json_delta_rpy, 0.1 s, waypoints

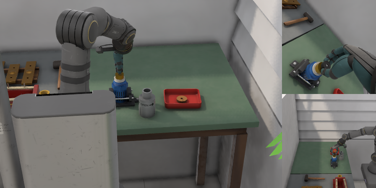R 459 -134 137, -1 0 -100, 100 -1 -1, 17, tips 12 25 104, 21 54 105, 5 54 105. Base. Camera -970 -88 935, 84 -7 -53, -9 -100 -1

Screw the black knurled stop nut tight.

{"arm": {"position": {"x": 1.2, "y": 0.4, "z": -0.2}, "rotation": {"roll": -0.1, "pitch": -0.5, "yaw": -33.7}, "grip": 0.03, "thumb": {"thumb_x": 2.2, "thumb_y": 13.4, "thumb_z": -4.1}, "index": {"index_x": -1.9, "index_y": -8.7, "index_z": -2.9}, "middle": {"middle_x": -0.1, "middle_y": -6.0, "middle_z": -2.2}}, "base": {"forward": 0.4, "left": -0.3, "turn_left": -0.1}}
